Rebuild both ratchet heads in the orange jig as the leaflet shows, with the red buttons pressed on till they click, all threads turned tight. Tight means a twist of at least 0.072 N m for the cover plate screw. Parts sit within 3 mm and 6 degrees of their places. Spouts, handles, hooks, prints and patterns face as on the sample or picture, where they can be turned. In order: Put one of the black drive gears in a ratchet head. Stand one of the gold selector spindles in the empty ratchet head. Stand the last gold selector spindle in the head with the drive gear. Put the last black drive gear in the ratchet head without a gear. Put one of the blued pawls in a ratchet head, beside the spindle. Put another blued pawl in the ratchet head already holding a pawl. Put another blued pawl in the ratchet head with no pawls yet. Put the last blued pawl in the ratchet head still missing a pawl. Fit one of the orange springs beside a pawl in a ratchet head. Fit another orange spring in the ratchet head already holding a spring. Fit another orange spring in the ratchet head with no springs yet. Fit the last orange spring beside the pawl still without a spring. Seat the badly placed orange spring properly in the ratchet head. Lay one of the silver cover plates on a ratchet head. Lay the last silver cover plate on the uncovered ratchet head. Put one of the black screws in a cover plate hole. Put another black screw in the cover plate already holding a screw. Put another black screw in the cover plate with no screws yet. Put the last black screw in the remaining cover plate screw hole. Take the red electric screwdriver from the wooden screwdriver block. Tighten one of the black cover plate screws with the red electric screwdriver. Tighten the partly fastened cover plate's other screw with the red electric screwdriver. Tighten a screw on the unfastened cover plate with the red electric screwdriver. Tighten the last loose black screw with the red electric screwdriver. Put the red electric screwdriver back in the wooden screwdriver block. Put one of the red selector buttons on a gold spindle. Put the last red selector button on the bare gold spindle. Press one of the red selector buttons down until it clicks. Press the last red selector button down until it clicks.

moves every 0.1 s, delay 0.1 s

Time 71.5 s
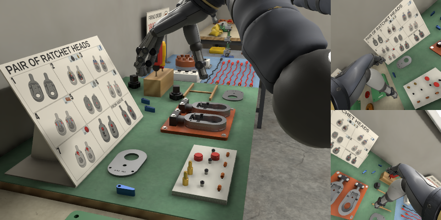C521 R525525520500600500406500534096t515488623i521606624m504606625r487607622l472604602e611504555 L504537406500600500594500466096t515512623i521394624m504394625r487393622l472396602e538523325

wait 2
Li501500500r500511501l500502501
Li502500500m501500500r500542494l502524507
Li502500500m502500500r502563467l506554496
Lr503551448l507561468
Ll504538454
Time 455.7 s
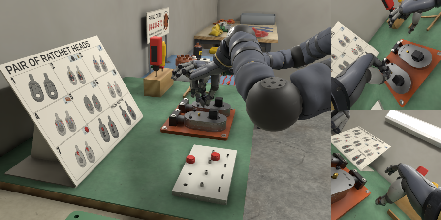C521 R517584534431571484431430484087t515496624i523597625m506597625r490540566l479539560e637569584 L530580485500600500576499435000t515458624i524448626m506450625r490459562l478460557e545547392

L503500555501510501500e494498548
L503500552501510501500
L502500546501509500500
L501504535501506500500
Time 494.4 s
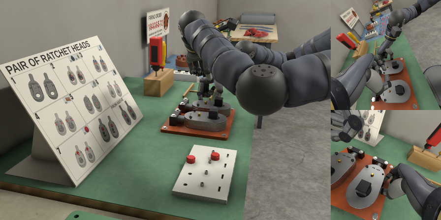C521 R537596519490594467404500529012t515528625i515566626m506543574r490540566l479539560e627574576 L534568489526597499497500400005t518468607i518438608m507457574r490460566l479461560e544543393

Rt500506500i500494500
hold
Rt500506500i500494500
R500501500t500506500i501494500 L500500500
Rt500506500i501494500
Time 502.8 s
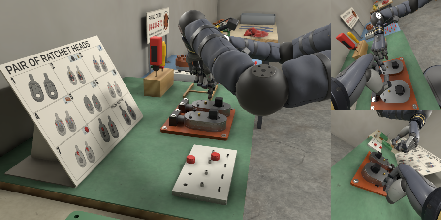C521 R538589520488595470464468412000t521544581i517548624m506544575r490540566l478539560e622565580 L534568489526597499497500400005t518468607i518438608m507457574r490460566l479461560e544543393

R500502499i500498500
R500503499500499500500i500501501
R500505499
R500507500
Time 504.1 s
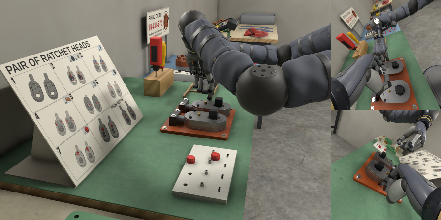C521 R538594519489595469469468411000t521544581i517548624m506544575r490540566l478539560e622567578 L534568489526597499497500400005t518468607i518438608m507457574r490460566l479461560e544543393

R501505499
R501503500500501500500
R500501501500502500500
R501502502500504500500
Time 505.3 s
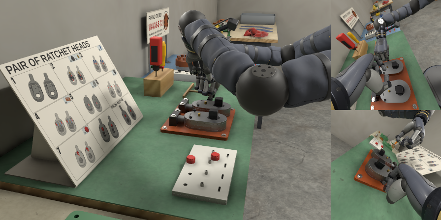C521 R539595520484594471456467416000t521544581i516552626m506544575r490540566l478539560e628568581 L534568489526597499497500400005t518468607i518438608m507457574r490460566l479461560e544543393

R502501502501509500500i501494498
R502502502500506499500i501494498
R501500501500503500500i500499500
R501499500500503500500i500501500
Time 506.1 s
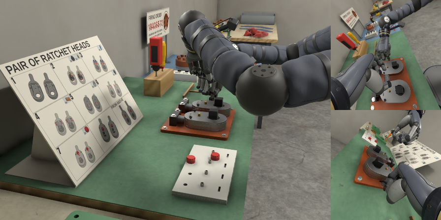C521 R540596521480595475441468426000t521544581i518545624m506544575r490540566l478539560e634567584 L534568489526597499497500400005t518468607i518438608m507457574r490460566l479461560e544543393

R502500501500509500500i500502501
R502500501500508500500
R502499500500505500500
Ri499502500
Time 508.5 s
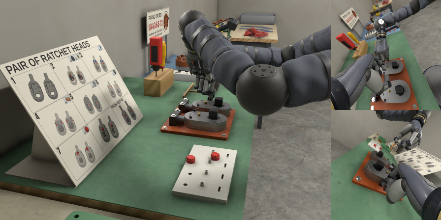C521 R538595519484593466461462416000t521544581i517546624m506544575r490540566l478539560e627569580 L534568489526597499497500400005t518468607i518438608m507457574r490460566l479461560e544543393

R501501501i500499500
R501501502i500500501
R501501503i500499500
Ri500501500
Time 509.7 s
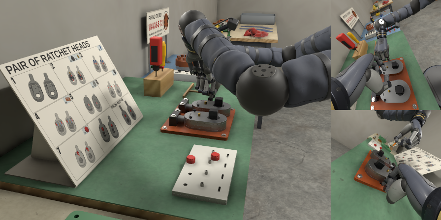C521 R539596521484593466460462416000t521544581i517547624m506544575r490540566l478539560e628569580 L534568489526597499497500400005t518468607i518438608m507457574r490460566l479461560e544543393

R501500501i499503501
R500499500i499503501
R500497500
R500495500
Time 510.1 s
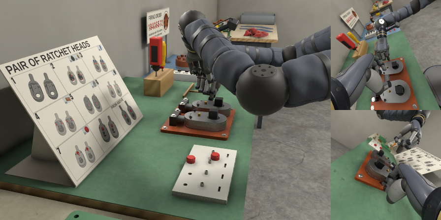C521 R539595521484593466460462416000t521544581i517549625m506544575r490540566l478539560e628568581 L534568489526597499497500400005t518468607i518438608m507457574r490460566l479461560e544543393

R500494501i500499500
R500496500
R500498500
hold
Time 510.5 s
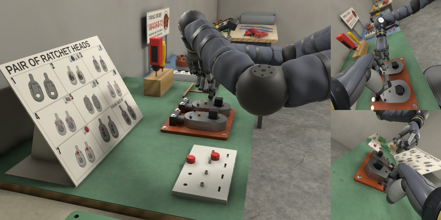C521 R539594521484593466460462416000t521544581i517548625m506544575r490540566l478539560e628568581 L534568489526597499497500400005t518468607i518438608m507457574r490460566l479461560e544543393

hold
hold
hold
R500500497
R499500495
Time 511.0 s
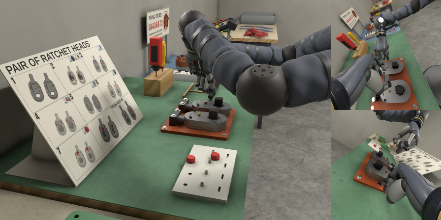C521 R539593521484593466460462416000t521544581i517548624m506544575r490540566l478539560e628568581 L534568489526597499497500400005t518468607i518438608m507457574r490460566l479461560e544543393

R498501494
R497501494
R498502496
R500503499
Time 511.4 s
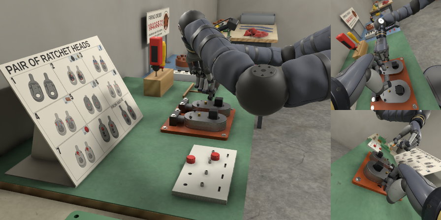C521 R538594519484593466460462416000t521544581i517547624m506544575r490540566l478539560e627568580 L534568489526597499497500400005t518468607i518438608m507457574r490460566l479461560e544543393

R500504499
R500504499
R500503500
R501501501
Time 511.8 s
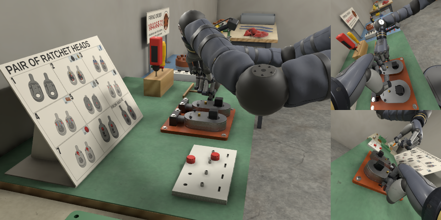C521 R538595519484593466460462416000t521544581i517547624m506544575r490540566l478539560e627569580 L534568489526597499497500400005t518468607i518438608m507457574r490460566l479461560e544543393

R501501502
R501501503
R501500503
R501500503
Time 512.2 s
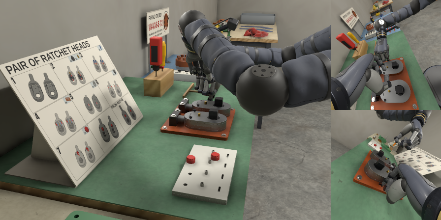C521 R538595519484593466460462416000t521544581i517548625m506544575r490540566l478539560e627569580 L534568489526597499497500400005t518468607i518438608m507457574r490460566l479461560e544543393

R501501503
R501501502
R501500501
hold
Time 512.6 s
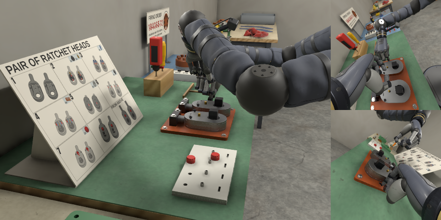C521 R539595520484593466460462416000t521544581i517548625m506544575r490540566l478539560e628569580 L534568489526597499497500400005t518468607i518438608m507457574r490460566l479461560e544543393

R501499501i500499500
R501499502
hold
R500498501
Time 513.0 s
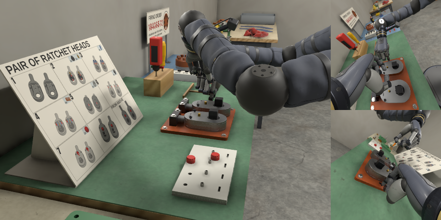C521 R539595521484593466460462416000t521544581i517547624m506544575r490540566l478539560e628569581 L534568489526597499497500400005t518468607i518438608m507457574r490460566l479461560e544543393

R500497500
R499497499
R499497498
R500497498
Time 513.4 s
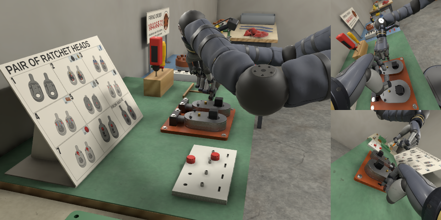C521 R539594521484593466460462416000t521544581i517547624m506544575r490540566l478539560e628568581 L534568489526597499497500400005t518468607i518438608m507457574r490460566l479461560e544543393

hold
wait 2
R500501500
R500502500
R500503499
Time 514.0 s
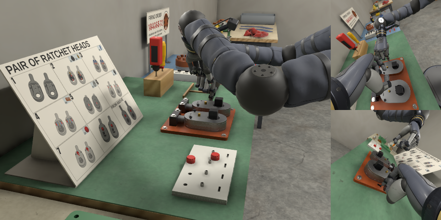C521 R539594521484593466460462416000t521544581i517547624m506544575r490540566l478539560e628568581 L534568489526597499497500400005t518468607i518438608m507457574r490460566l479461560e544543393

R500503498
R500503498
R500503499
R500501500500504500500e504497504
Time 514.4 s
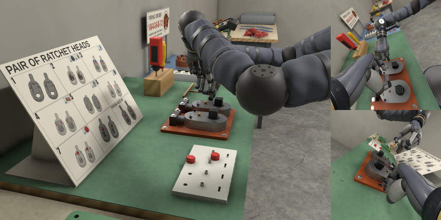C521 R539595520484593466460462416000t521544581i517546624m506544575r490540566l478539560e628569580 L534568489526597499497500400005t518468607i518438608m507457574r490460566l479461560e544543393

R500501500500508500500i500502501
R501501500500512500500
R502501500500515500500
R502500500500516500500
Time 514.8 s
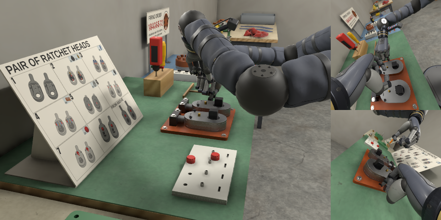C521 R539595520478593469447462424000t521544581i517548625m506544575r490540566l478539560e633568583 L534568489526597499497500400005t518468607i518438608m507457574r490460566l479461560e544544393

R501500499500516500500
R501501499500516500500
R501501499500516500500
R501500499500515500500i499500500
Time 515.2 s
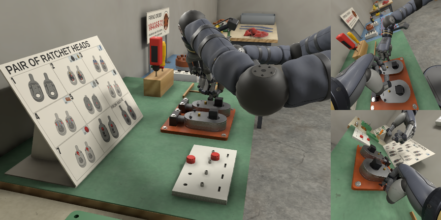C521 R539595520472593475430462439000t521544581i517549625m506544575r490540566l478539560e638566585 L534568489526597499497500400005t518468607i518438608m507457574r490460566l479461560e544544393

R501500499500515500500i499499500
R501500499500516500500
R501501499500516500500
R500501500500516500500i500499500
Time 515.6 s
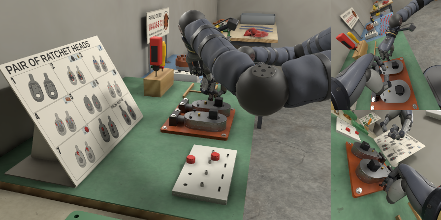C521 R539595520467593481420462454000t521544581i517548625m506544575r490540566l478539560e640570584 L534568489526597499497500400005t518468607i518438608m507457574r490460566l479461560e544544393

R500501499500516500500i500498499
R500501499500516500500i500499500
R500500499500516500500
R500500499501517500500i499501500
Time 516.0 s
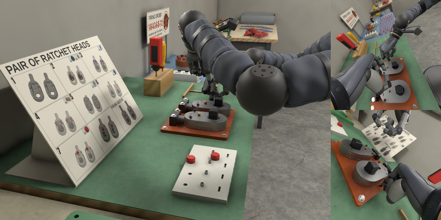C521 R539595520463593490410462477000t521544581i517546624m506544575r490540566l478539560e641579578 L534568489526597499497500400005t518468607i518438608m507457574r490460566l479461560e544544393

R500501499501516500500i499502500
R500501499500516500500
R501500499500516499500i499502501e493515483
R501500500501514499500
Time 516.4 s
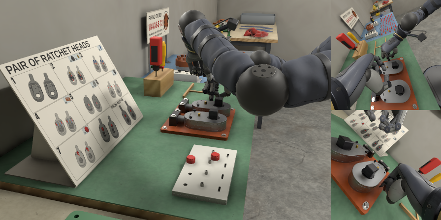C521 R539595520462593498408462497000t521544581i518546624m506544575r490540566l478539560e639586570 L534568489526597499497500400005t518468607i518438608m507457574r490460566l479461560e544543393

R500500500501510500500i499503501
R500500499500505500500
R500498499500502500500
R500495500
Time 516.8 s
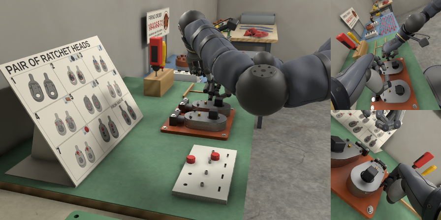C521 R540595520463593503408463508000t521544581i517548625m506544575r490540566l478539560e637589566 L534568489526597499497500400005t518468607i518438608m507457574r490460566l479461560e544543393

R499494500
R500494500
R500496500i500499500
hold
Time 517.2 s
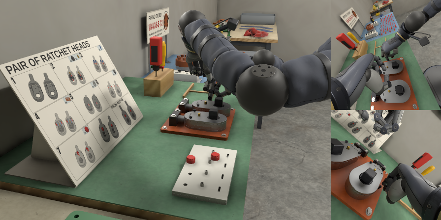C521 R539593520463593503408463508000t521544581i517548625m506544575r490540566l478539560e636588566 L534568489526597499497500400005t518468607i518438608m507457574r490460566l479461560e544543393

hold
hold
R500500500500496500500
R501500501500492500500
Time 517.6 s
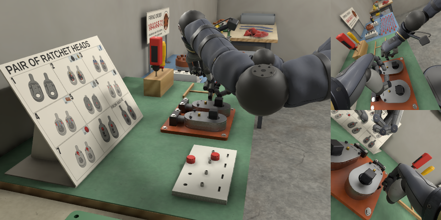C521 R539593520463593502407463506000t521544581i517548624m506544575r490540566l478539560e636588567 L534568489526597499497500400005t518468607i518438608m507457574r490460566l479461560e544543393

R502500502500488500500
R502500502500484500500
R502500502500482499500
R502501502500482499500
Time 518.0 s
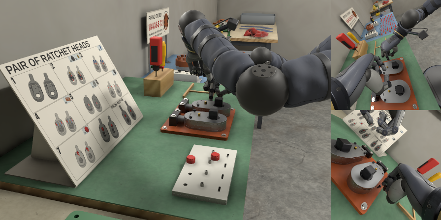C521 R540593520464593495408463486000t521544581i517548624m506544575r490540566l478539560e640581575 L534568489526597499497500400005t518468607i518438608m507457574r490460566l479461560e544543393

R502501502500482500500
R502500502500482500500
R502500502500482499500
R502500502500482499500
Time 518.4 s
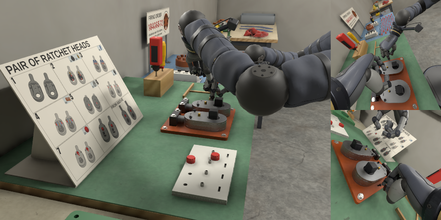C521 R541593521467593486415464462000t521544581i517548624m506544575r490540566l478539560e641572583 L534568489526597499497500400005t518468607i518438608m507457574r490460566l479461560e544543393

R501500502500482499500
R501501502500483499500
R501501502500483500500
R502500502500482500500
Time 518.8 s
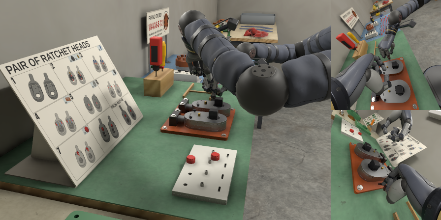C521 R542594522473594478429465439000t521544581i517548624m506544575r490540566l478539560e640565587 L534568489526597499497500400005t518468607i518438608m507457574r490460566l479461560e544543393

R502500502500482499500
R501500501500482499500
R501500500500485500500
R501502500500490500500
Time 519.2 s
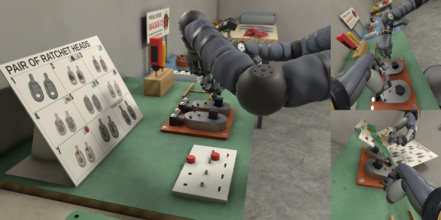C521 R542594522480594472445466424000t521544581i517548624m506544575r490540566l478539560e636564586 L534568489526597499497500400005t518468607i518438608m507457574r490460566l479461560e544543393

R501504500500495500500
R500506500500498500500
R500507500
R500506499
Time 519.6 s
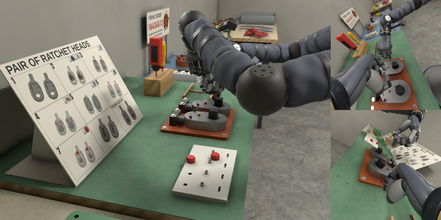C521 R543596522481594472448466422000t521544581i517548624m506544575r490540566l478539560e635565585 L534568489526597499497500400005t518468607i518438608m507457574r490460566l479461560e544543393

R500503498
R499501498500501500500
R499500498500504500500e501496503
R500499497500508500500
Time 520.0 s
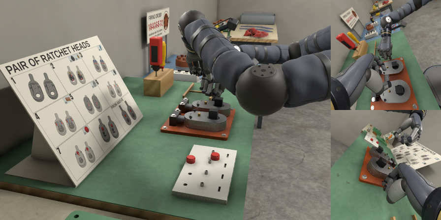C521 R542597521480594472446466423000t521544581i517548624m506544575r490540566l478539560e635565585 L534568489526597499497500400005t518468607i518438608m507457574r490460566l479461560e544544393

R501500498500512500500
R502500498500514500500
R502500498500514500500
R501500498500514500500
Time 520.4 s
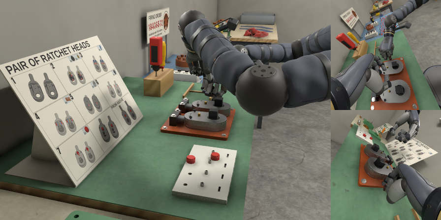C521 R542597521475594477432466435000t521544581i517548624m506544575r490540566l478539560e639564587 L534568489526597499497500400005t518468607i518438608m507457574r490460566l479461560e544544393

R500500497500514500500
R500500497500514500500
R501500497500513500500
R501499498500511500500
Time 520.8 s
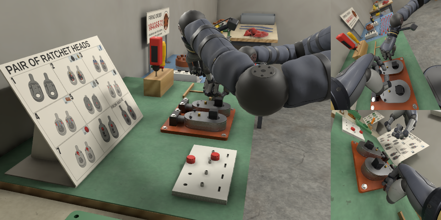C521 R542597520471594482420466450000t521544581i517548624m506544575r490540566l478539560e641566586 L534568489526597499497500400005t518468607i518438608m507457574r490460566l479461560e544544393

R500499499500506500500
hold
hold
hold
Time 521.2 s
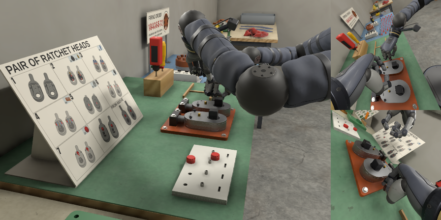C521 R542597520470594483418466454000t521544581i517548624m506544575r490540566l478539560e641568585 L534568489526597499497500400005t518468607i518438608m507457574r490460566l479461560e544544393

hold
R500500499500505500500
R499501498500510500500
R499501496500513500500
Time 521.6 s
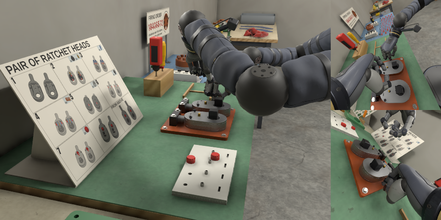C521 R542597519469594485415466460000t521544581i517548624m506544575r490540566l478539560e641570584 L534568489526597499497500400005t518468607i518438608m507457574r490460566l479461560e544544393

R499500496500515500500
R499500496500515500500
R498500497500516500500
R498500498500516500500
